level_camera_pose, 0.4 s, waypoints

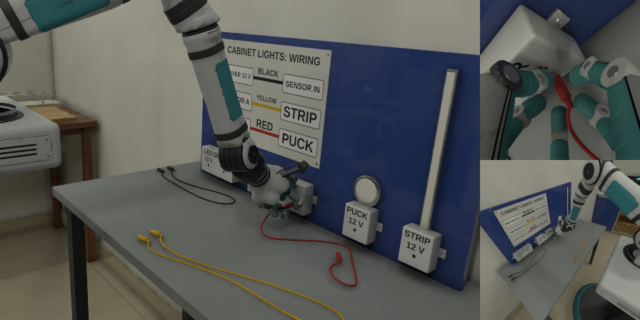R 140 442 1124, 51 64 57, -58 75 -31, 28, tips 0 -22 146, 26 -8 146, 13 18 147, -13 17 147, -21 -7 146. Base. Camera 1301, 2 29 96, 100 -5 0
R535610531551564557442575469028t500500500i500500500m500500500r500500500l500500500 B500500500

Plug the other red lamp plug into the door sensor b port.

R535611531551564557442575469028t500501500i496501500m501499500
